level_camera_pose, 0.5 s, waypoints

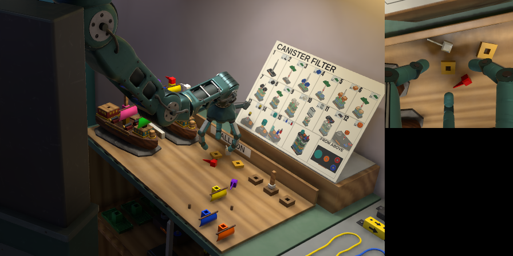R 136 839 1461, 0 100 0, -5 0 -100, 74, tips 0 -45 152, 39 22 152, -39 23 152. Base. Camera 1705, 3 48 88, 100 -6 0
R534710615500600500495500400074t500500500i500500500m500500500 B500500500

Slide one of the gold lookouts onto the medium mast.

R534715616500600500495500400057t500511500i490494500m509495500
